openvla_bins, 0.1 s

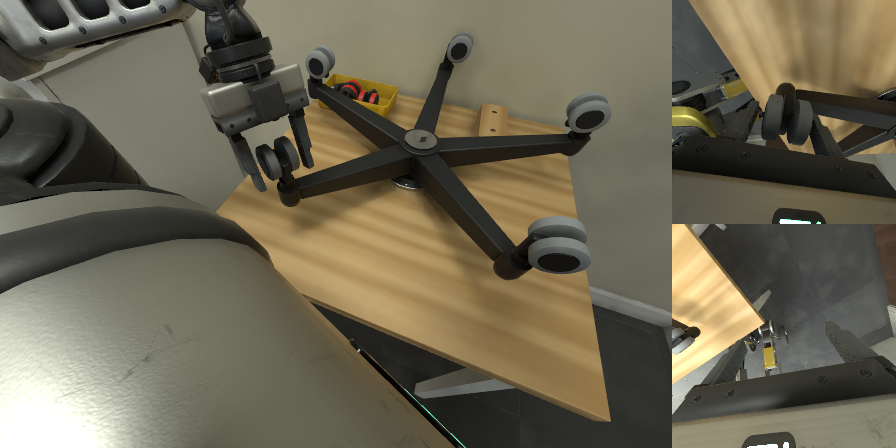R 432 103 96, 0 58 81, 73 56 -40, 110. L -75 -77 369, 21 77 61, 80 -49 35, 68. Base. Head 43 54. Camera 388, 0 -58 -81

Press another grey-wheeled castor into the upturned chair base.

128 128 128 128 128 128 255 128 128 128 128 128 128 157 128 128 128 128 128
